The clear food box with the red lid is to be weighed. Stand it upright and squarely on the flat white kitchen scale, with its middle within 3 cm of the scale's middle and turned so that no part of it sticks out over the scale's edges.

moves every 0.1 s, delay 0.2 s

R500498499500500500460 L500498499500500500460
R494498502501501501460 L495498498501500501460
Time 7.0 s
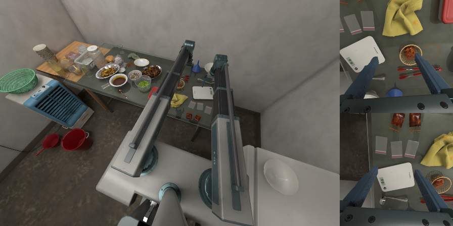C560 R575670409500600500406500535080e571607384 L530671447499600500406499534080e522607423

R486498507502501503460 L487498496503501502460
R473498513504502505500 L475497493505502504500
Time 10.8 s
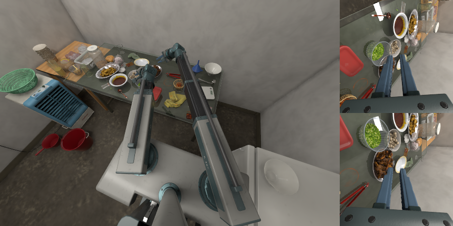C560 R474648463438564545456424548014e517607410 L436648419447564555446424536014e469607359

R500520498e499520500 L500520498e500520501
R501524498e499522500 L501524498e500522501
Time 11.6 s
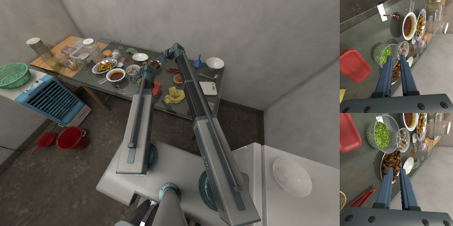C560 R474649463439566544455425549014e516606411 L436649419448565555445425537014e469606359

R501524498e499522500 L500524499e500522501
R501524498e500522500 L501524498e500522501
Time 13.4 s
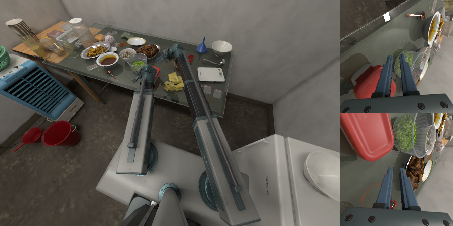C560 R474648463438564545456424548014e517606411 L437648419447564555446424536014e469606359

hold
hold
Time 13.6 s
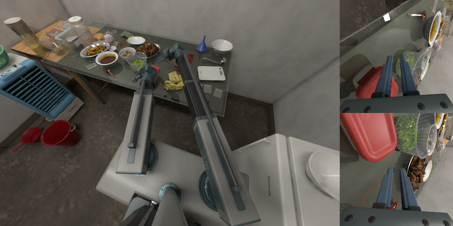C560 R474648463438564545456424548014e517607410 L437648419447564555446424536014e469607359

hold
R503505498497500497500 L505506499497500497500
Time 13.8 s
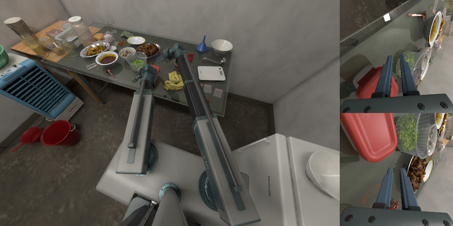C560 R474648463438564545456424548014e517608410 L436648419447564555446424536014e469608359

R506513497494499493500 L509514499494500494500
R505520496491498489500 L509520500491501490500
R502524495489498487500 L507524500489502487500
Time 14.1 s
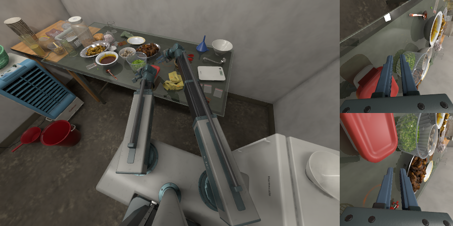C560 R474649463439566544455426549014e516608411 L437649419448566554445426537014e469608359

R499524493487498485500 L506524500487502485500
R500522491488498485500 L508522501487502485500
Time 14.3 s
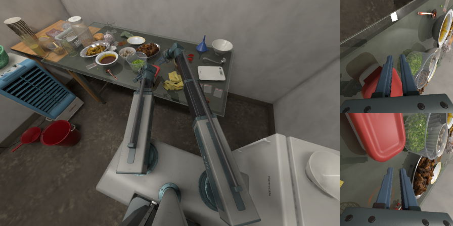C560 R475653462443573539449432553014e515607414 L439653419453573550440432542014e468607362

R499516491490499488500 L507516502490502488500
R499511492492499491500 L507510502493501491500
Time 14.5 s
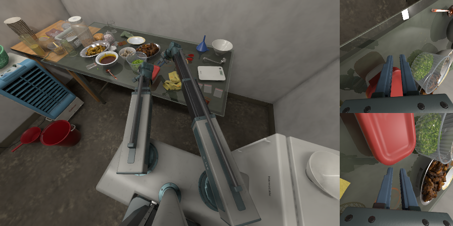C560 R475659461451582531442443558014e511607417 L440659419462582543434443549014e465607366

R498504493 L506504503496500495500
R496500493 L506501505
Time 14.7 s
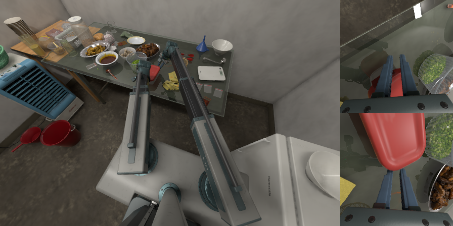C560 R475663459459588524436454561014e506607420 L442663420471588537430454554014e462607371

R494498492500500500500 L507499505
R493498491 L507498506
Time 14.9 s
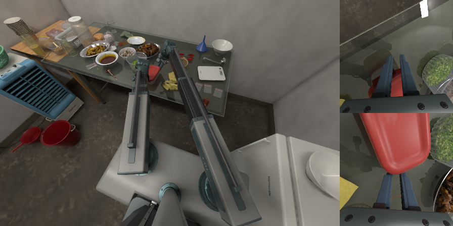C560 R475665458462590520434459563014e504607421 L443665420474590534428459555014e461607374

L507498507
hold
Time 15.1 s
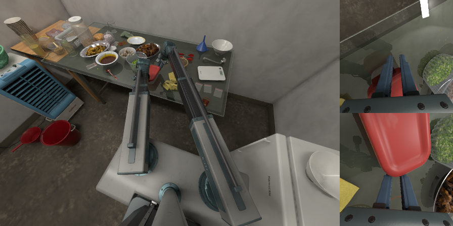C560 R474664458463590520434459563015e503608421 L444665421474591533428459556014e462608375

hold
R492496491 L506496507
